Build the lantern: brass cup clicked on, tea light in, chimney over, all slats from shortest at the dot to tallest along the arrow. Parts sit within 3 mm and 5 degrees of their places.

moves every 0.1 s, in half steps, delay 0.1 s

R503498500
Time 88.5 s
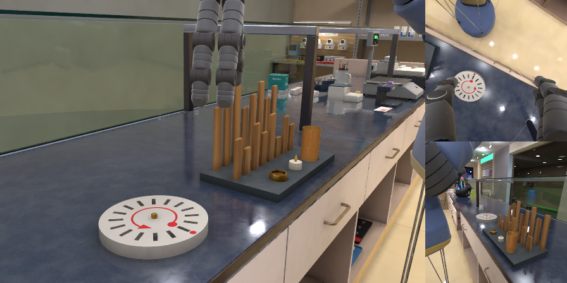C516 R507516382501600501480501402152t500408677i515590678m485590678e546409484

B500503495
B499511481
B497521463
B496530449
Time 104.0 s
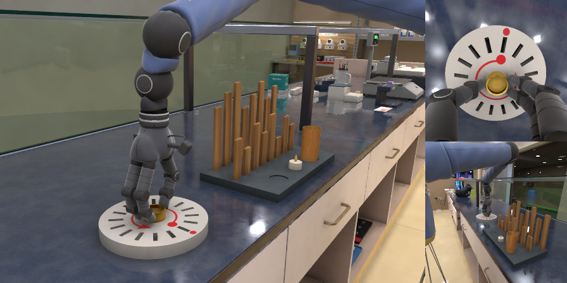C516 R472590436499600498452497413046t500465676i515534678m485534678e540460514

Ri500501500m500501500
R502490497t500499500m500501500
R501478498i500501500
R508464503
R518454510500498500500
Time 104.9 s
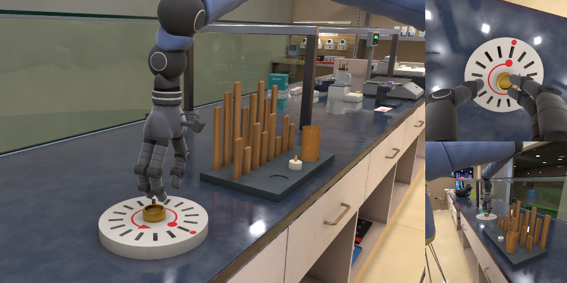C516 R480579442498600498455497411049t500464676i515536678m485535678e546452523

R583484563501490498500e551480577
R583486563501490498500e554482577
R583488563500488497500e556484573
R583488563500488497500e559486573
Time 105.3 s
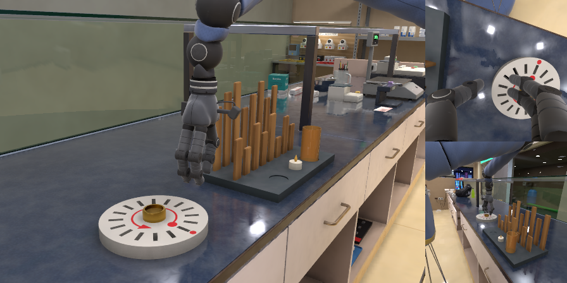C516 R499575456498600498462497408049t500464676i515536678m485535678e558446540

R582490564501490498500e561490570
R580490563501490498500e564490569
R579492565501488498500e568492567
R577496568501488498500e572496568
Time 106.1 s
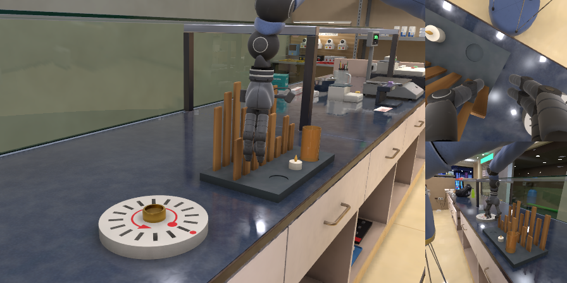C516 R533573488499600497479497402049t500464676i515536678m485535678e591441571

R569502575501488498500
R572504575501488498500e595512556
R572502572503490500500
R573504570503490500500
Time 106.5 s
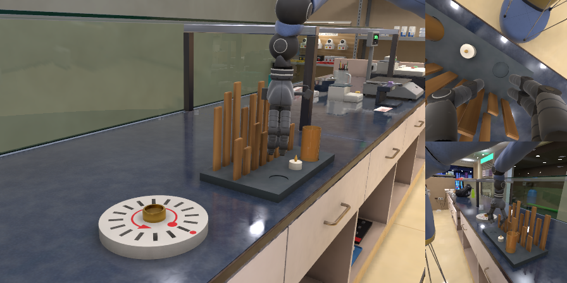C516 R549574505499600496489496401049t500464676i515536678m485535678e612443584

R566512563501490498500e593526545
R553518549501492498500e570524532
R534520531503494500500
R515520513
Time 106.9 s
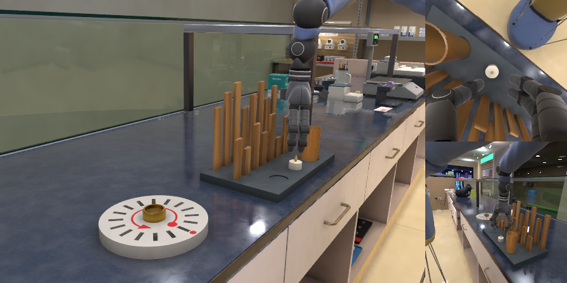C516 R564577519499600497496497400049t500464676i515536678m485535678e632448594

R506514502
R501506498501500498500
hold
hold
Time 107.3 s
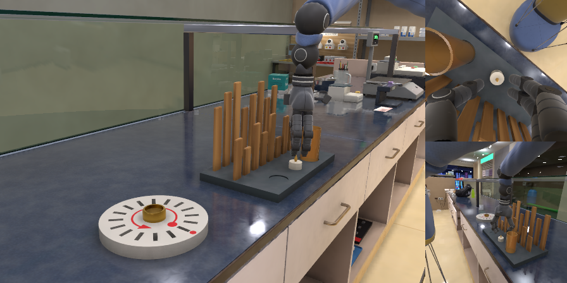C516 R566580521500600497497497400049t500464676i515536678m485535678e633450595

hold
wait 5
R501496496
hold
hold
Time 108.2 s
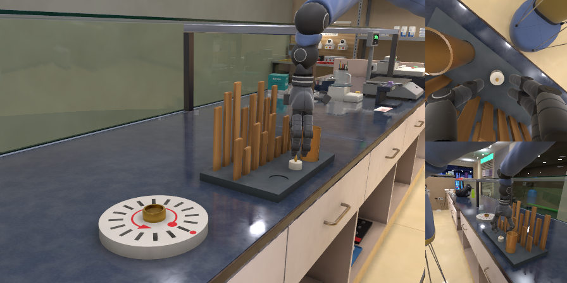C516 R566580521500600497497497400049t500464676i515536678m485535678e633450595

hold
R501514496t500501500i500498499m500498499
R499530494t500504499i500495499m500496499
R498536496t500500501i500499500m500499500
R500536497t500503500i500497500m500497500
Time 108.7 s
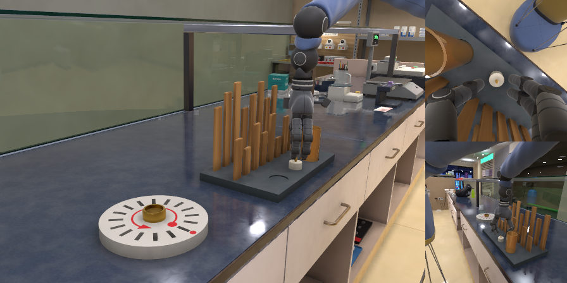C516 R566585521500600497497497400045t500465676i515533678m485533677e630454596

R501528496t500501501i500499501m500499501
R501516496t500503500i500497500m500498500e501526508
Rt500500501i500499500m500501500e505518506
R501500498t500500501m500499500
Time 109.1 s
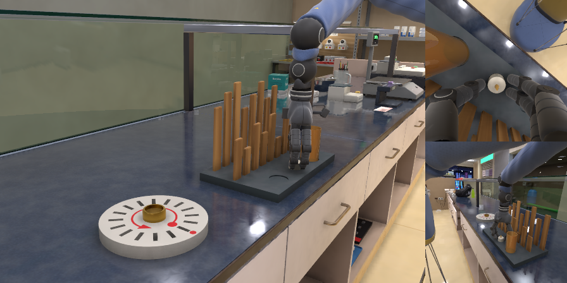C516 R565591521500600497497497400043t500467677i515532678m485532678e628458596

Rt500499500i500501500m500500501
Rt500506499i500495500m500495500
Rm500495500
Rm500494500
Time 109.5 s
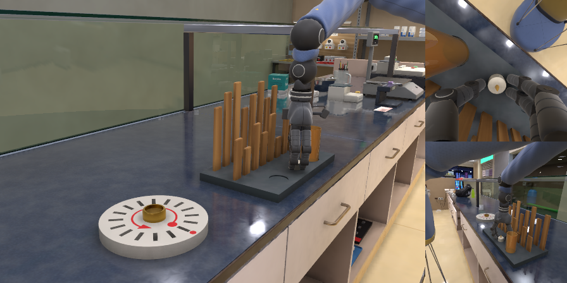C516 R565591521500600497497497400041t500467677i515531678m485531678e629458597

Rt500505500i500495500m500494500
Ri500495500m500495500
Rt500499500i500495500m500499500
Rt500503499i500498499m500497499
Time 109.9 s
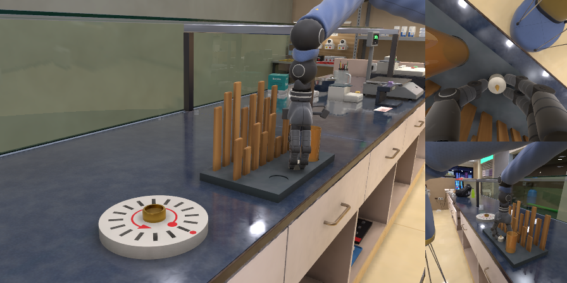C516 R565591521500600497497497400030t500472677i515525679m485525679e629458597

Rt500508498i500495498m500494498
Rt500511497i500495498m500493498
Rt500508497i500496498m500494498
R501492496i500494498m500493498
R501482496t500507498
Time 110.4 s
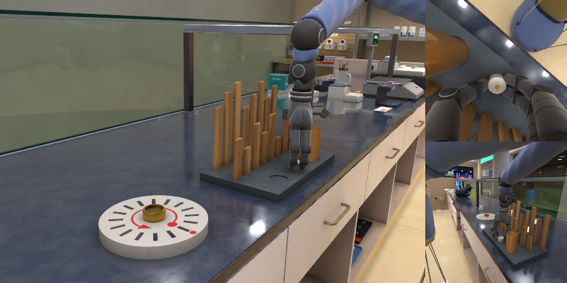C516 R565591521500600497497497400028t500474676i515525678m485525678e629458597

R497472493t500508498
R491462489
R478462472
R463468452m500492498
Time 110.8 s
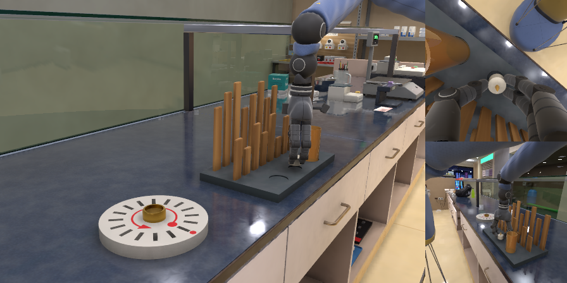C516 R565586520500600497497497400028t500474676i515525678m485525678e629455596

R447476436t500509498e425476465
R438478425i500493499e413474454
R437480419500502500500t500509497i500493498e411480450
R435482418e412488448
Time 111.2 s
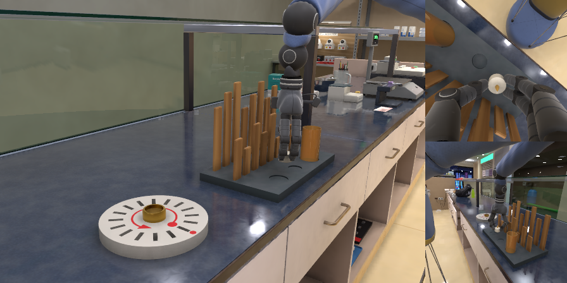C516 R553580507500600498497498400028t500474677i515525678m485524678e612449587

R434484420t500510497e418490450
R434484420e421492445
R433484421i500492498m500491498e425494443
R433484421e428496442
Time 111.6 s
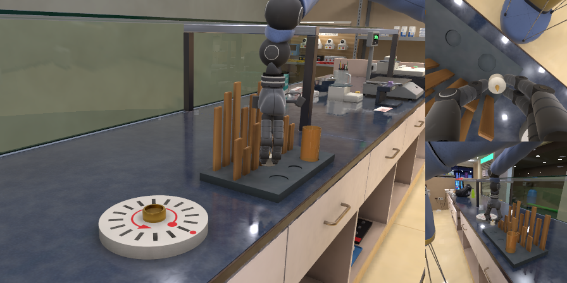C516 R539577490500600498496498400028t500474676i515524678m485525678e592445574

R432486423m500491497e431500442
R429490426t500511496e433504439
R424496430e436506438
R420496432e439508438
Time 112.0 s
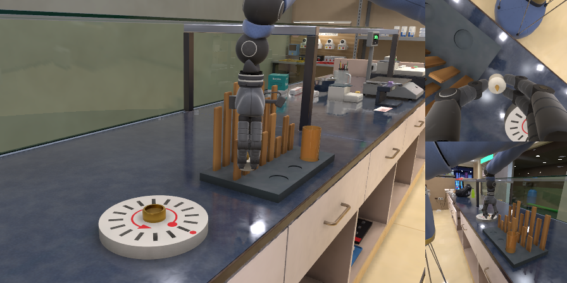C516 R523574473500600498496498400028t500474676i515524678m485524678e575444559

R419498434e441512437
R420500437e444514434
R419500438e446514433
R419502438e449516433
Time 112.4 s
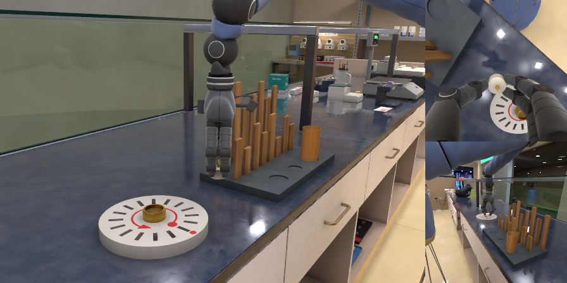C516 R504575459501600498496498400028t500474676i515524678m485524678e561446543

R416504439e450518428
R418504440499498502500e454516426
R425504443
R433508449
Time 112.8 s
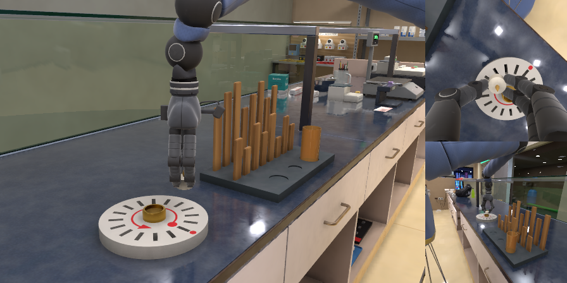C516 R486576445501600497497497400028t500474676i515524678m485524678e549448526

R447514461
R464522475500500503500
R480524486
R495518494
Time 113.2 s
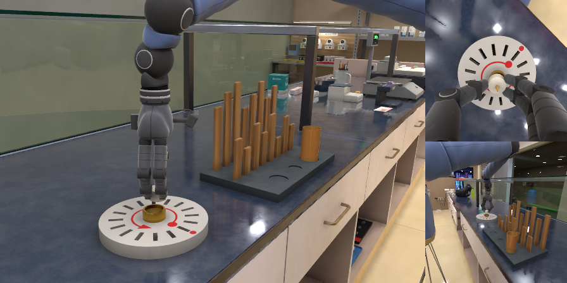C516 R473579437501600497497497400028t500474676i515524678m485524678e542453514

R501510498
hold
hold
hold
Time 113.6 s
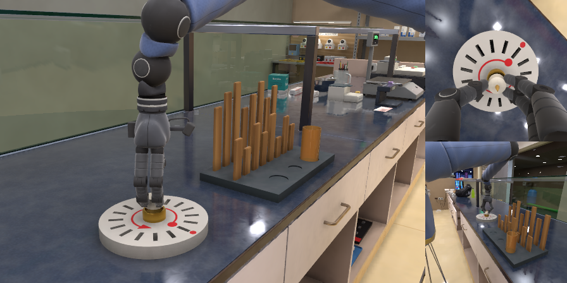C516 R472582436500600497497497400028t500474676i515524678m485524678e541455513

hold
hold
hold
R503498500
hold
R501498498
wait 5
R501500498
R501502496
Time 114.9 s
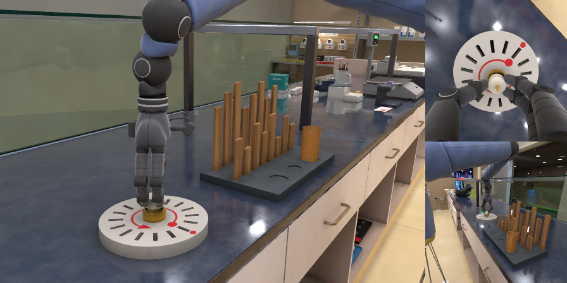C516 R472582436500600497497497400028t500474676i515524678m485524678e541455514

R501504496
R502504497
R501506498
R501506498
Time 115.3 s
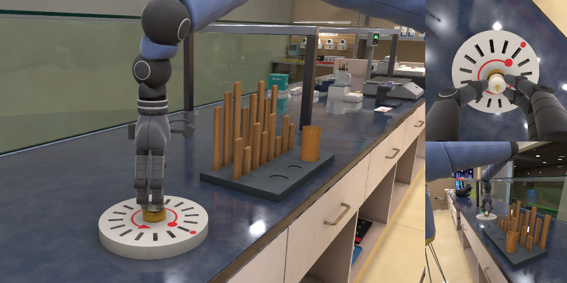C516 R472584436500600497497497400028t500474676i515524678m485524678e541456513

R501506498
R501506498
R501504498
hold
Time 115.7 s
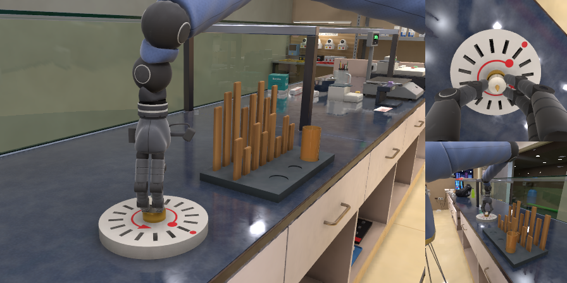C516 R472585436500600497497497400028t500474676i515524678m485524678e541458514

R501500498t500505499i500496499m500496499
Rt500501500i500499500m500499500
Rt500498500i500502500m500501500
Rt500497500i500503500m500503500
Rt500496500i500504500m500504500
Rt500492500i500508500m500509500
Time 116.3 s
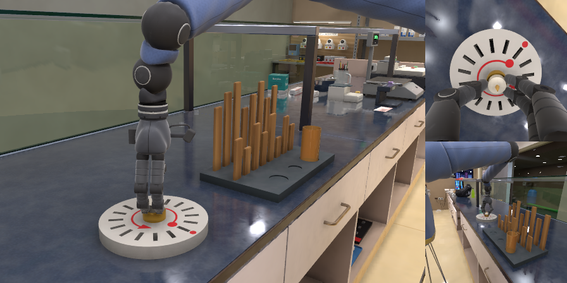C516 R472586436500600497497497400032t500472676i515526678m485526678e540458514

Rt500494500
Rm500505500
hold
hold
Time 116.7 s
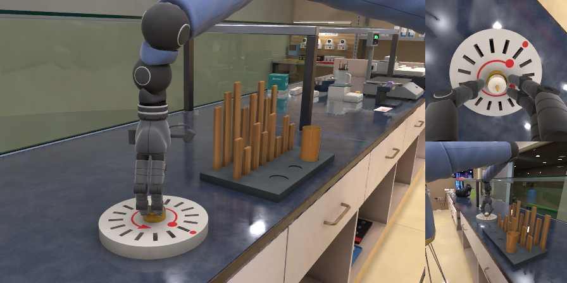C516 R472586436500600497497497400047t500465677i515534678m485534679e540458514

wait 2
R501484498
R501468498t500496500i500504500m500504500e505480496
R501448498t500488500i500512500m500512500e511464495
R509436501t500488500i500512500e515462503
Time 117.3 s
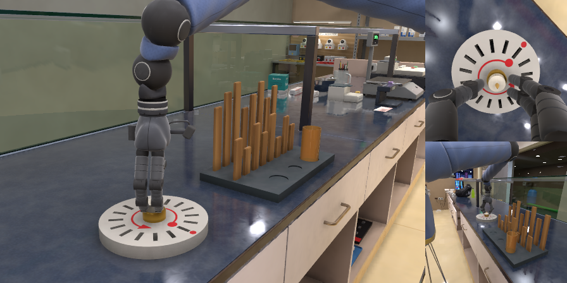C516 R472583436500600497497497400048t500464677i515535678m485535679e541455514

R526442518
R547454538
R564464552
R574468562
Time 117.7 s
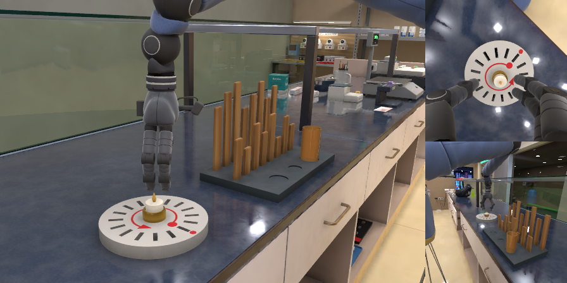C516 R478571440500600497497497400070t500453677i515546678m485546679e547447520

R579472565e554474577
R580476563e556474573
R579476562e556482573
R579478562e559486573
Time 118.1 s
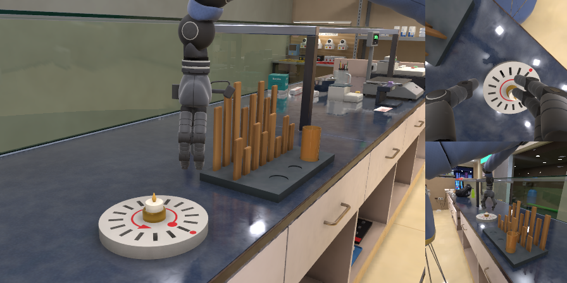C516 R495565455499600497497497400071t500453677i515546678m485546679e560440537

R577480564e563486571
R576480565e567488569
R578482567e570492568
R577484568e573494566
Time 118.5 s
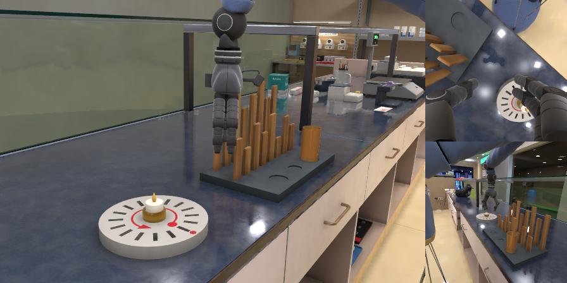C516 R512560469499600497497497400071t500453677i515546678m485546679e575437554

R574488569e576496565
R573490570e579500565
R572492572e583502563
R572494572e589506562
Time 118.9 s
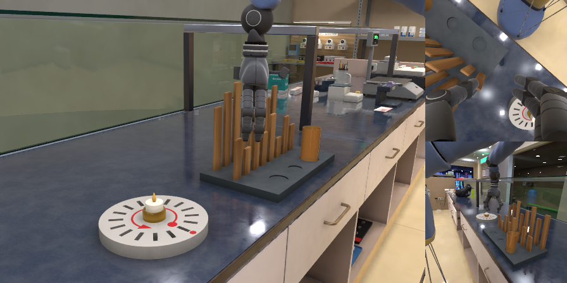C516 R529558485499600497497497400071t500453677i515546678m485546679e593435569

R572494572e591510559
R571494574e595512556
R569496575e597514553
R569496575e601518551
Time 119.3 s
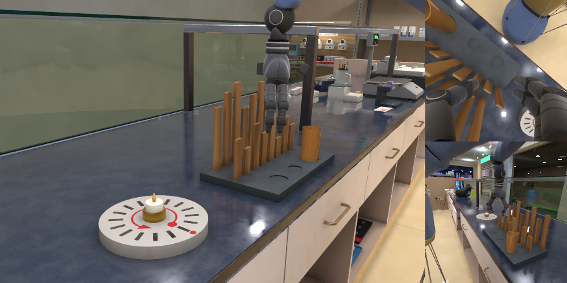C516 R545557502499600497497497400071t500453677i515546678m485546679e614436582

R569496575e604522546
R569498575e607526543
R568498574e609530540
R568498574e610534535
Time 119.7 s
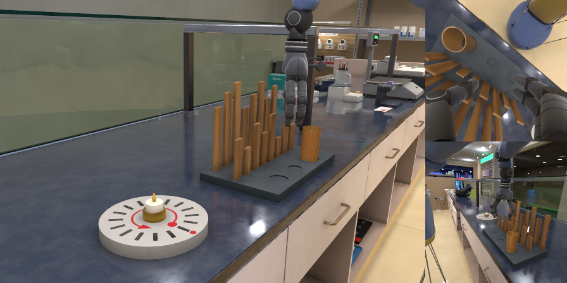C516 R560557520499600497497497400071t500453677i515546678m485546679e638441593

R568500574e611536529
R564504572
R555512561
R541516546
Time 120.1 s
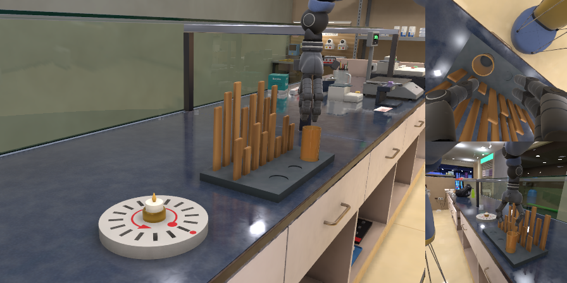C516 R576558536499600496497496400071t500453677i515546678m485546679e663449599

R523518526
R507518507
R501510498
hold
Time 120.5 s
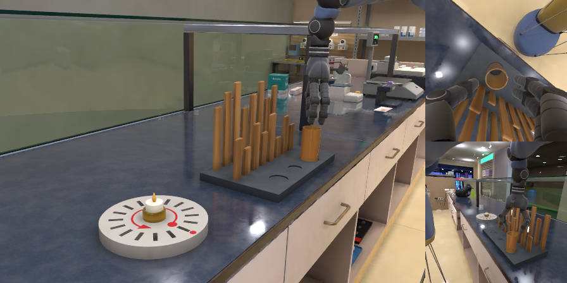C516 R581562543500600497497497400071t500452677i515546678m485546679e671455601

hold
hold
hold
R498496496
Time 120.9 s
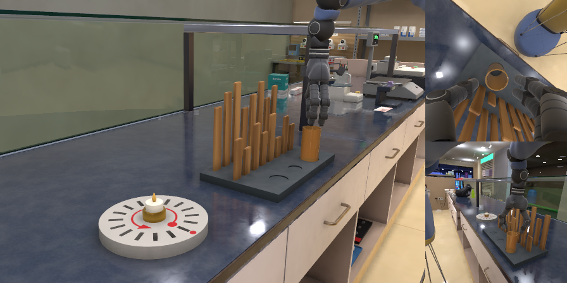C516 R582562544500600497497497400071t500452677i515546678m485546679e671456601

hold
hold
hold
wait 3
R500514497t500502500i500498500m500498500e502504501
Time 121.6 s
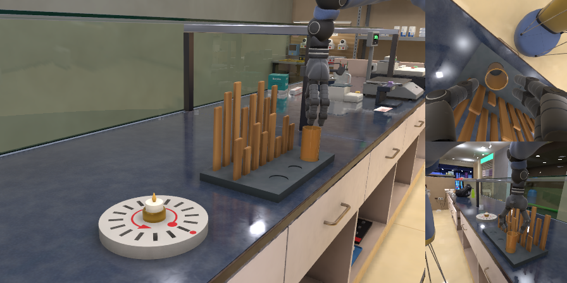C516 R581562543500600497497497400071t500452677i515546678m485546679e671455601

R501532496t500507499i500495499m500495499
R501540496t500503500i500498500m500498500
R501542496t500509499i500493499m500493499
R502530497t500499500i500499500m500499500
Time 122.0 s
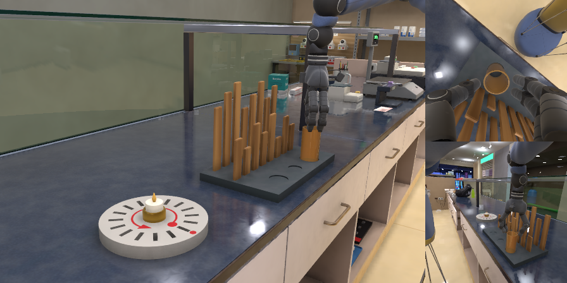C516 R581569543500600497497497400064t500457676i515543678m485543678e669457602

R501518498
Rm500502500
hold
Rt500504500i500496500m500496500
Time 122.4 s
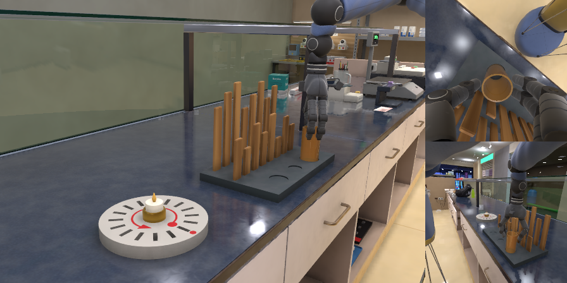C516 R581574543500600497497497400062t500457676i515542678m485541678e667460603

hold
Ri500495500m500495500
Rt500504500i500495500m500495500
Rt500504500i500495500m500495500
